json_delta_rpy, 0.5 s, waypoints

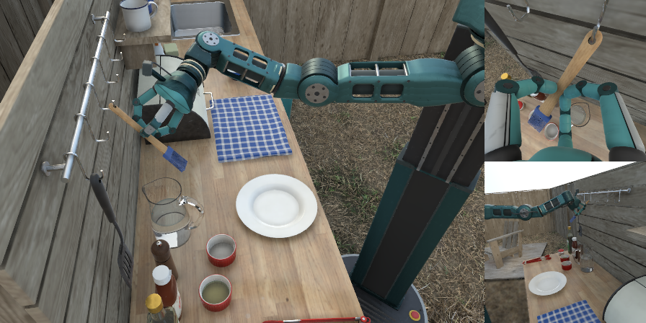R 564 -546 471, 75 -27 -60, -58 -69 -42, 8, tips 0 -23 137, 6 3 136, -7 4 135. Camera 932 1 996, -57 -43 -70, -59 80 -1

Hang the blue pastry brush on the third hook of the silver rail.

{"arm": {"position": {"x": 13.2, "y": -25.0, "z": -15.4}, "rotation": {"roll": -18.5, "pitch": -8.7, "yaw": 2.5}, "grip": 0.00, "thumb": {"thumb_x": 0.0, "thumb_y": 7.9, "thumb_z": -5.0}, "index": {"index_x": -7.9, "index_y": -3.9, "index_z": -5.9}, "middle": {"middle_x": 6.9, "middle_y": -4.0, "middle_z": -5.0}}}
